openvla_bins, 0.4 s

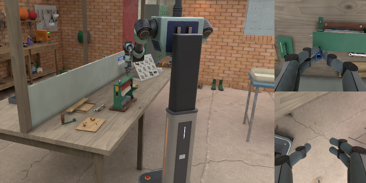R 357 -271 2440, 14 86 49, 64 -45 62, 42, tips 0 -30 145, 12 29 146, -12 28 146. L -87 -188 2278, -3 95 31, -31 29 -91, 5, tips 0 12 145, 12 -10 146, -12 -10 146. Base. Camera 800, 3 -95 -31

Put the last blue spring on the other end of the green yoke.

128 128 128 128 128 128 85 128 128 128 128 128 128 128 128 128 127 144 133 128 128 128 0 128 128 128 128 128 128 128 128 128 128 128 128
